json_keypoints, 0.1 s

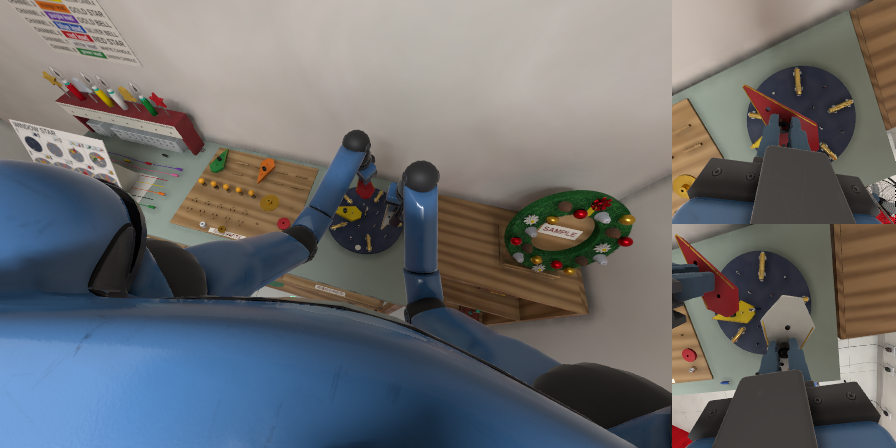R 511 -63 238, 22 7 -97, 0 -100 -7, 16. L 637 60 189, 26 -15 -95, -57 -82 -3, 16. Base. Camera 91 17 880, 44 12 -89, 27 -96 0
{"right": {"points": [485.1, -70.5, 355.2, 511.2, -44.7, 239.5, 511.2, -80.4, 237.1]}, "left": {"points": [605.6, 78.0, 303.3, 626.8, 44.9, 188.5, 647.6, 74.8, 189.4]}, "base": [0.0, 0.0, 0.000]}

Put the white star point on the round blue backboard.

{"right": {"points": [494.3, -60.9, 329.6, 508.4, -45.8, 211.0, 511.0, -65.9, 210.5]}, "left": {"points": [627.7, 74.1, 255.4, 648.3, 48.9, 139.5, 659.7, 65.3, 139.7]}, "base": [0.0, 0.2, 0.000]}
